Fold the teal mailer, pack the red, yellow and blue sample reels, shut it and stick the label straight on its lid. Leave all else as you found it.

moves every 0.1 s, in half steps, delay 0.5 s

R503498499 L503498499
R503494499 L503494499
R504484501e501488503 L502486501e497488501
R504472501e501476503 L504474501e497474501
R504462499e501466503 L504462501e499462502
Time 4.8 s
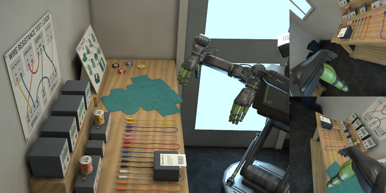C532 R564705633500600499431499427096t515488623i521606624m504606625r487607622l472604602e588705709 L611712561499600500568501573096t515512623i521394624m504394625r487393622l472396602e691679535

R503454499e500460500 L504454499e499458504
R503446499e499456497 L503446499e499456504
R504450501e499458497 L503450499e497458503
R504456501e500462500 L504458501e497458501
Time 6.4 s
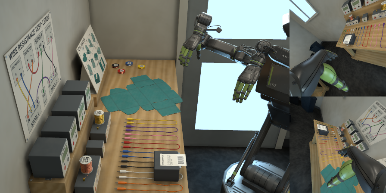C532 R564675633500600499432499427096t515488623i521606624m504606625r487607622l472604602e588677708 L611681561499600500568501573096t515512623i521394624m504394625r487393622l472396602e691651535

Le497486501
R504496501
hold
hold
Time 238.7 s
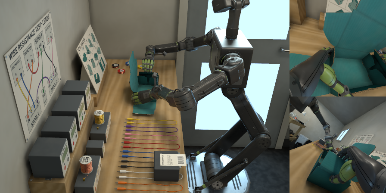C532 R509735713493571430493429430070t515506625i521591626m504592625r488590622l472591609e583712775 L502748667510556583598479502096t527537607i522371609m504372611r488378612l472381590e547692561

Rl500500499
hold
Rt500501500l499502499
Rt500503500
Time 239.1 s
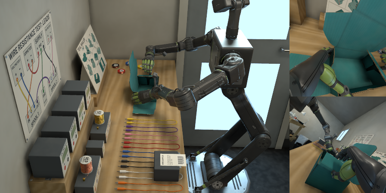C532 R508734711493571430493429430051t516517624i521582625m504584625r488585622l472589609e582711775 L502748667510556582598479502096t527537607i522371609m504372611r488378612l472381590e547692561

Rt500505500l499504499
R503500499t500507500
R503502499t501507500
R503502497503500499500t501508500
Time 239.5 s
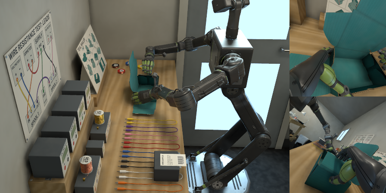C532 R508736710493571430493429430069t515500624i521584625m504584625r488585622l473584611e582712774 L502748667510556583598479502096t527537607i522371609m504372611r488378612l472381590e547692561

R502502494507500498500t501507500l500502499
R502502494513500500500t501507500
R500504494519500500500t501506501
R499502491524500498500
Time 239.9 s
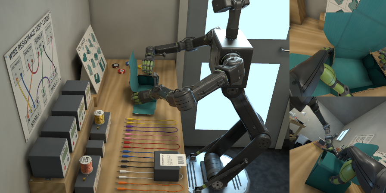C532 R508736710493571430493429430066t514503624i521584625m504584625r488585622l473585610e582712774 L502748667510556583598479502096t527537607i522371609m504372611r488378612l472381590e547692561

R500502489529500496500l499503499
R500504487533500497500
R500506487533500497500
R500508487531500496500t501503500
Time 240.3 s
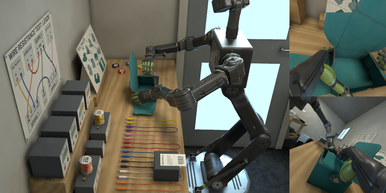C532 R509737710493574433493433426061t514508624i521584625m504584625r488585622l473585610e582711775 L502748667510556583598479502096t527537607i522371609m504372611r488378612l472381590e547692561

R500510487531500496500
R500510487531500496500
R500510489531500496500e474478495
R501512490533500497500t501502500
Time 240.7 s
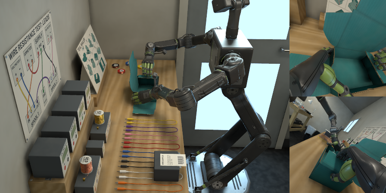C532 R509738709495587451491451414059t515510625i521584625m504584625r488585622l473584611e580706777 L502748667510556583598479502096t527537607i522371609m504372611r488378612l472381590e547692561

R501514490531500496500
R501514492529500497500
R500510494524500498500m500501500
hold
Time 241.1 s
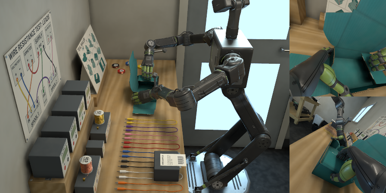C532 R508741708497596473490473404059t515510625i521584625m504584625r488585622l473584611e576702776 L502748667510556583598479502096t527537607i522371609m504372611r488378612l472381590e547692561

hold
Rt500503500
Rm500500501
R501502498502500501500t500501500i500490500m500491500r500491500l499498498
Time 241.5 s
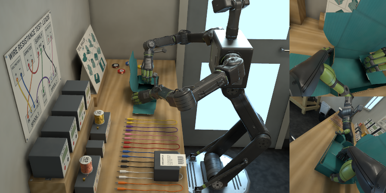C532 R508744707500600496489496401060t516509624i521584625m504584625r488585622l473584611e570698774 L502748667510556583598479502096t527537607i522371609m504372611r488378612l472381590e546692561

R503508497511500500500t499500500i500488500m500488500r500488500l499495498
R503510497516500497500i500488500m500488500r500488500
R502510501513500498500i500488500m500495500r500488500l500491499
R502508505509500499500t501510500i500499500m500501500r500497500l500494500
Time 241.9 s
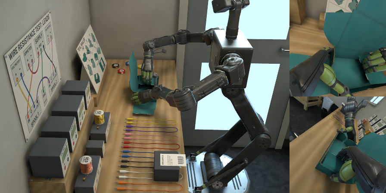C532 R508744707500600502489502401060t516509624i521584625m504585625r488585622l473584611e568698773 L502748667510556583598479502096t527537607i522371609m504372611r488378612l472381590e546692561

R502506507i500502499m500502499
R502504507t501511499i500499499m500498499r500499500l500496500
R502502507497500501500t500508499i500493498m500496499
R502500507496500501500t500508499i500491499m500496500l500497500
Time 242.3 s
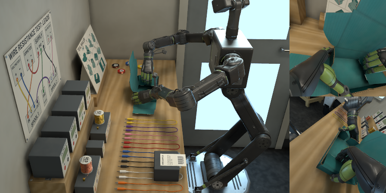C532 R509746707501600509489510401050t515508624i521572625m504574626r488572622l472578609e567698772 L502748667510556583598479502096t527537607i522371609m504372611r488378612l472381590e547692561

R504498508496500501500t500508499i500492499m500496500r500497500l500497500
R502498507496500501500t500510499i500493499m500496500r500497500l500497500
R502498507496500501500t501511499i500493499m500496500r500497500l500497500
R501498509496500501500t501511499i500492499m500496500r500497500l500497500
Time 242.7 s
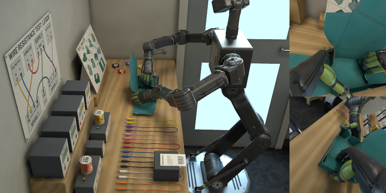C532 R509747708501599512489512401042t515515624i521571625m504574625r488569622l472571609e566697772 L502748667510556583598479502096t527537607i522371609m504372611r488378612l472381590e546692561

R501498509496500501500t501512498i500491498m500496499r500497500l500497500
R502498507496500501500t501512498i499490497m500495499r500496500l500496500
R502498505t501512497i499489497m500495499r500496500l500496500
R501498504t501512497r500496500
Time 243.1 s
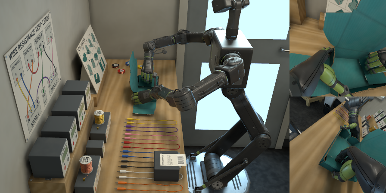C532 R509747710501600509489509401032t514520624i521565624m504568625r488565622l472567609e568698773 L502748667510556583598479502096t527537607i522371609m504372611r488378612l472381590e546692561

Rt502513497i500490497m500496499l501497500
Rt502513497i500490497m500496500r500497500
Rt501514497i500490497l500497500
Rt501511498i500494499r500497500l500497500
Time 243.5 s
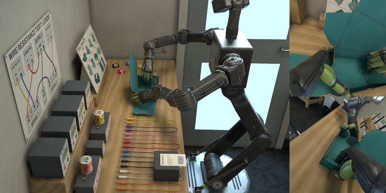C532 R509747711501600505489505401019t515527623i521560624m504563624r488561622l472563609e570698774 L502748667510556583598479502096t527537607i522371609m504372611r488378612l472381590e547692561

R503502499497500501500t500506499i500497499r500499500l500499500
R505512504491500501500t500501499i500500499m500500499r500501500l500501500
R506524506489500500500t500499499i500502499m500502499r500503500l500504500
R505534504494500500500m500502500
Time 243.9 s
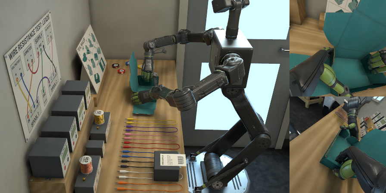C532 R509747712501600505489505401012t515530623i521556624m504558623r488557622l473559609e570698775 L502748667510556582598479502096t527537607i522371609m504372611r488378612l472381590e547692561

R503532503496500501500
L505526498
hold
Ri499498500r500499499
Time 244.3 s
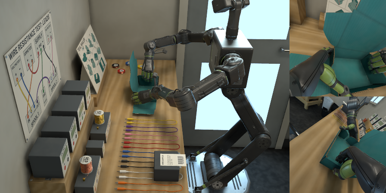C532 R509748712500600501489501401013t515530623i521557624m504558623r488558622l472558609e572698775 L502748667510556583598479502096t527537607i522371609m504372611r488378612l472381590e546692561

Ri499497500
R501506504503500499500t501505500i499500500m500501501r500497499l500499500
Rt502517496i500494498m500498500r500496499
R502508505504500499500t503527491i500488495m500495498r500495498
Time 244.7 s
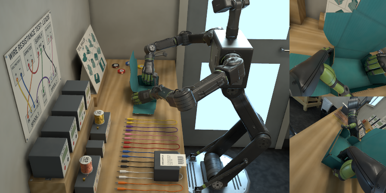C532 R510752712499600498489498401017t515528623i521560624m504560624r488560622l472561609e573701775 L502748667510556583598479502096t528537607i522371609m504372611r488378612l472381591e547692561

R502506505i500487495m500493497
R502506505t502525490i499486495m500492497r501495498l500498500
Rm500495499
Rt502521492i499488496l500497500
Rm501495499
Rt503522491i500487495m501494498l500498500
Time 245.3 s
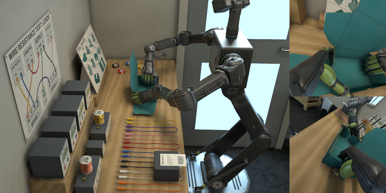C532 R510753712499600499490499401013t515532623i521559624m504560624r487559622l472560609e573701775 L502748667510556582598479502096t528537607i522371609m504372611r488378612l472381591e546692561

Rt503523491
hold
R503504499494500500500t502521491i499488495m500495498
R504502501480500501500t502519492i499489496l501499500
R503502503470500502500t502518493i499490496
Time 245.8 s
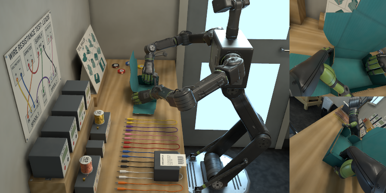C532 R510753713500600500489500401004t515537622i520555624m504556623r488557621l472557609e573700775 L502748667510556582598479502096t528537607i522371609m504372611r488378612l472381591e546692561

R502500505465500502500
R502500505463500504500t501517494e524516504
R503500503462500505500t501516494i499490496m500495498l501497499
R501500503462502505500r500498499
R501502503461502503500
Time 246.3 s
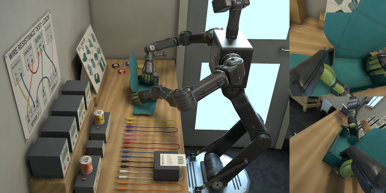C532 R510753713499600493489493401004t515537622i521555624m504556624r488557621l472557609e575701776 L502748667510556582598479502096t528537607i522371609m504372611r488378612l472381591e547692561

R501508504465504502500i499493497m500497499r500499500l501496499
R500518506478504503500t502520493i499494498m500499499r500501501l501496499
R501526509
R500532506t503521493m500497498r500498499l501495499
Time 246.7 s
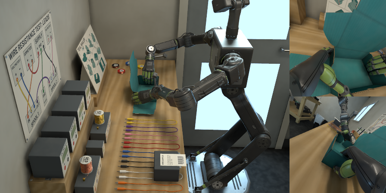C532 R510753714497594467491467406005t515536623i521555624m504556624r488557621l472560610e580705777 L502748668510556582598479502096t528537607i522371609m504372611r488378612l472381591e547692561

R500536506
Rt502520494l500496499
hold
L503528499
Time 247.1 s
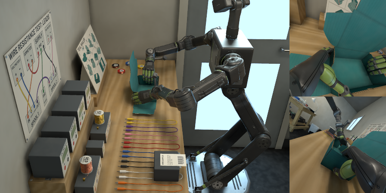C532 R510752713496587451493451413009t515532623i521557624m504556624r488557621l472564610e581710775 L502748667510555583598480502096t528537607i522371609m504372611r488378612l472381591e546692562

Rl501497500
Rt502516496i500490497m500497499r500498499
R501534504t501513498i500492498l500497500
Rt501511498i500493498m500498499r500499500l500497499
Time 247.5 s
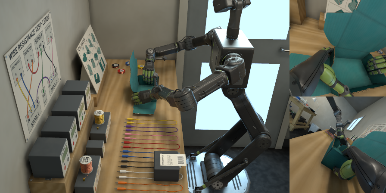C532 R510753713496587451494451413010t515533622i521559625m504557624r488558621l472565609e580710774 L502748667510555583598480502096t528536607i522371609m504372611r488378612l472381591e546692562

Rt501510499l500497499
Rt501509499i499493499m501499500l500498500
Rt501508499i499493499l500499500
R501532503492504499500t501508499
Rt501508499i500492498
Rt501508499l500498500
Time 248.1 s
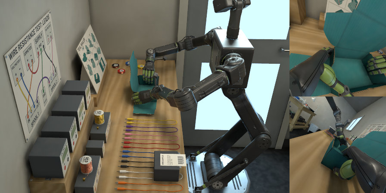C532 R510753714495587451493451413011t515533622i521560625m504557625r487558622l472568610e581710775 L502749667510556582598480502096t528536607i522371609m504372611r488378612l472381591e546692562

Rl500499500
R501532503
Rt501507499i499493499
Rt501506499m499500500l500499500
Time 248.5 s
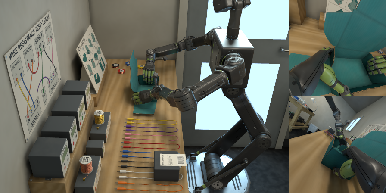C532 R510753714495586450492449414013t515532623i521563626m505558625r487559622l472569609e581710775 L502749668510556582598480502096t528536607i522371609m504372611r488379612l472381591e546692562

Rt500505500
Ri500492499
Rt501505500l500499500
Rt501505499i500492498
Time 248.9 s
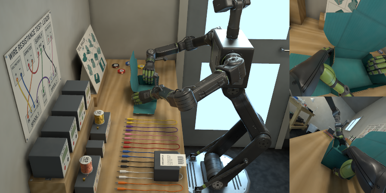C532 R510753714494586449492449414014t515531623i521563625m505558625r487559622l472570609e581711775 L502749668510556582598480502096t528536607i522371609m504372611r488379612l472381591e546693562

hold
hold
Rl500499500
hold
hold
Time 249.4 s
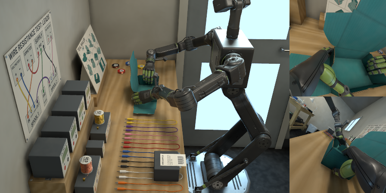C532 R510753714494586448492448415017t515530624i522566627m504558625r487558622l472571609e582711775 L502749668510556582598480502096t528536607i522371609m504372611r488379612l472381591e546693562

R501526503t501508499i499492499
R501520503t502517495i499487497m501497498r500497499
R501516503t503527490i499481494m501494497r501496498l500498500
R501512503t504531488i499479493m501493497r501496498
R501510503i499483494
Rt504531487i499487496l500498500
Ri499489497
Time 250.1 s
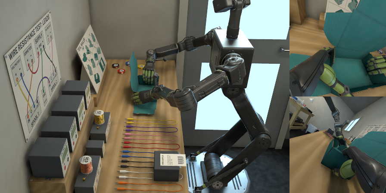C532 R510753714494585448492448415016t515530624i521564626m504558625r487558622l472572609e582711774 L502749668510556582598480502096t528536607i522371609m504372611r488379612l472381591e546693562

hold
L501526496
hold
hold
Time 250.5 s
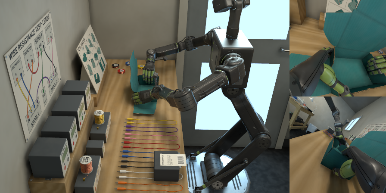C532 R510753713495586449491449414011t515530624i521557624m505556624r488557621l472571609e582710775 L502749668510556582598480502096t528536607i522371609m504372611r488379612l472382591e547693562

R501504504501500498500t503524491i499491498m500496498r500497499
R499498504509498499500t502519494i499494499m500498499r500498499
R499494502518498498500t502515496i499496500e492476510
R498490499524500498500t502512497i500498500r500498499l500499500
R499488496529500497500t501508498i500499500
R498488493533500497500t501505498 L501524496
R500492494533500497500t500505499i500498500m500495498
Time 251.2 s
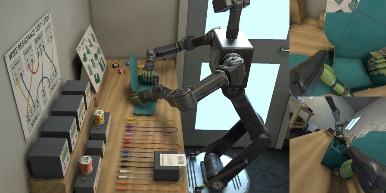C532 R510753714495587452491451413011t515531624i521558624m505556625r488558621l472570609e582710775 L502749668510556582598480502096t528536607i522371609m504372611r488379612l472382591e547693562

R500494494529500497500i500499500
R499496497518500498500t500504499m500496498
Rt500505499r500499500
R500498500502500501500
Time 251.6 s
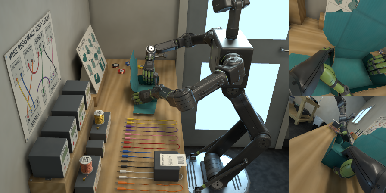C532 R510752714497595469491469405008t515534624i521558625m505557625r487558622l472569609e579704777 L502749668510556582598479502096t528537607i522371609m504372611r488379612l472382591e547693561

Rt500504499
R500496500m500496498
Rt500507498i500498499m500495498r500498499
Rt501516495i500493498m500492497r500497499l500499500
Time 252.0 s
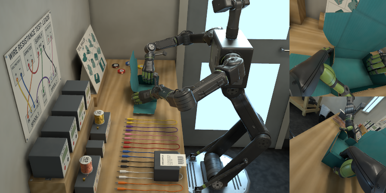C532 R510751714499599489491489401008t515534624i521557625m505556625r488557621l472569609e575701776 L502748668510556582598479502096t528537607i522371609m504372611r488379612l472382591e547693561

Rt502526489i499487495m500490495r501496499l500498500
Rt503527488i499485494m500490495
Rt503527488i499485494m501489495l500498500
Rr500496498
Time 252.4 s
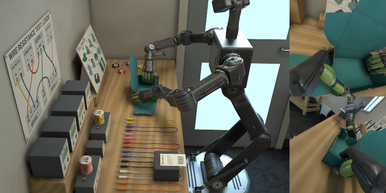C532 R510751714499599490491490401008t515534624i521557625m504556625r487557621l472569609e575700776 L502748668510556582598479502096t528537607i522371609m504372611r488379612l472382591e547693561

Rl500498500
hold
hold
R500504500l500498500
R502510501
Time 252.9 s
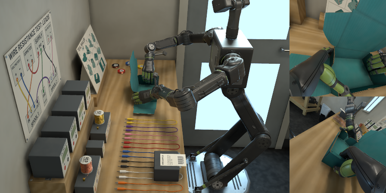C532 R510751714499599490491490401004t515536624i521555625m504555625r488556621l472567609e575700776 L502748668510556582598479502096t528537607i522371609m504372611r488379612l472382591e547693561

R502512501
R502516501m500489494r501497499l501498500
hold
R502516501
hold
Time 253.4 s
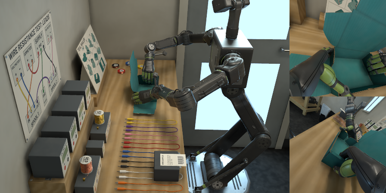C532 R510752714499599490491490401004t516536624i521554625m505555625r487555621l472564609e575701776 L502748668510556582598479502096t528537607i522371609m504372611r488379612l472382591e547693561

L501526496
Rt502527488l500499500
hold
hold
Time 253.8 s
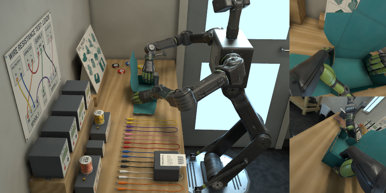C532 R510752714498599489491489401003t516536624i521554625m506555625r488556621l473561609e575701776 L502748668510556582598480502096t528537607i522371609m504372611r488379612l472382591e546693562

R502522501496502499500
R501528503492502499500
R501532503489500500500t503528487m499493496r500498499l500499500
R501536503487500500500
R502536501491500497500
R503534499497500497500
R501534498 L499528496
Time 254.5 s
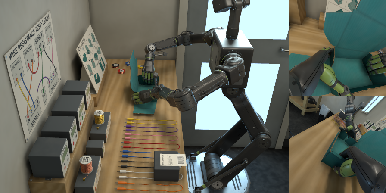C532 R510752714498599488491488401003t516536624i521554625m506554625r488556621l473561609e576701776 L502749668510556582598480502096t528537607i522371609m504372611r488379612l472382591e546693562

hold
hold
R501534498492500497500
R502534501482500498500
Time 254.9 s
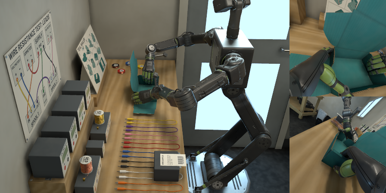C532 R510753714497598479491478403003t516538623i521556625m504556625r488557621l473560609e578703777 L502749668510556582598480502096t528536607i522371609m504372611r488379612l472381591e546693562

R502534501479500499500
R502534501484500498500
R501532498491502497500
R501532498
hold
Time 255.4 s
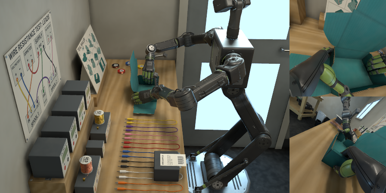C532 R510753715496597474491474404003t516538622i521556626m504557625r488558621l473561609e578704777 L502749668510556582598480502096t528536607i522371609m504372611r488379612l472381591e546693562

R501532498496500499500
hold
hold
R502534501488502498500t502523491i499485494m500491497r500497499
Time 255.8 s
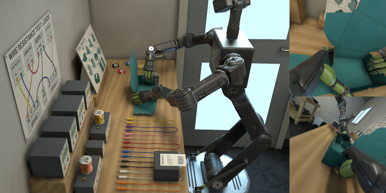C532 R510753715496594466492466406003t516538622i521556625m504557625r488558621l473562610e580706776 L502749668510556582598480502096t528536607i522371609m504372611r488379612l472381591e546693562

R501534503479502499500t502519493i499487495m500492497e509522493
R501534503477502498500t501517495i498489496m500493498r500498499e507522492
R502532505479502499500t501516495i498490497m501495498l500498499
R502532507t501516495i499491497
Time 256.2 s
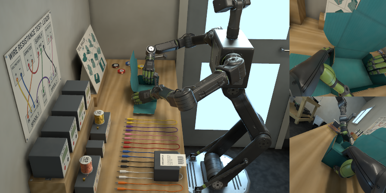C532 R510753715495594466492466406003t516538622i521556625m504557625r488558621l473562610e580706776 L502749668510556582598480502096t528536607i522371609m504372611r488379612l472381591e546693562

Rt501516495i500491497
Rt501515496m500497499l500499500
Rt501514497
Rt501513497i499491498l500499500
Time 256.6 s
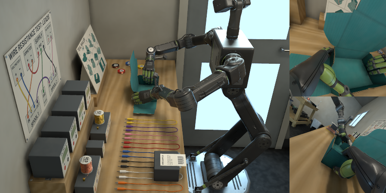C532 R510753714495591459492458409006t515534624i521556625m504555625r488557621l473563610e580707776 L502749668510556583598480502096t529536607i522371609m504372611r488379612l472382591e546693562

hold
Rt501512497r500499500l500499500
Rt501511497i499491498m500497499r500500501
Rt501510498m500498499
Rt501509498r500499500l500499500
Ri500491498r500498499
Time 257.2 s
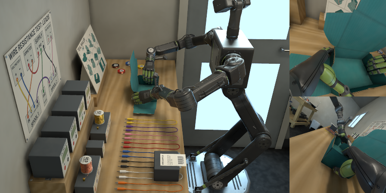C532 R510753714495590457492457410008t515534624i521559625m504555625r488557621l473566609e580707776 L502749668510556583598480502096t529536607i522371609m504372611r488379612l472382591e546693562

Rt501509498
Rt501508498l500499500
hold
Rr500499500
hold
Rl500499500
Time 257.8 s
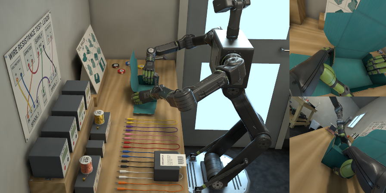C532 R510753714494590456492456411010t515533624i521561626m504555625r487557622l473566609e581708776 L502749668510556582598480502096t529536607i522371609m504372611r488379612l472382591e546693562

R502530507492500497500i499491498
R502532507485500499500t500507499m500499500
R502536507479500499500i499492498
R502540507477500498500t500507499l500499500
R501542509479500499500l500499500 L499528496
R503542510l500499500
Rl500499500
